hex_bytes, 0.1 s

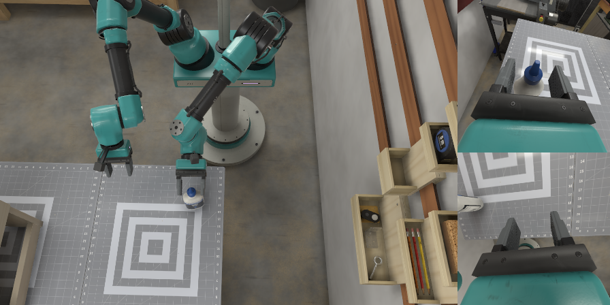R -349 1089 404, 4 86 -51, -100 1 -6, 56. L -118 1111 340, 0 25 -97, -100 0 0, 62. Camera 1253, 0 92 39, 100 0 0

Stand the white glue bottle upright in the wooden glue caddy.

80080080080080080067A8057FD811800800800577
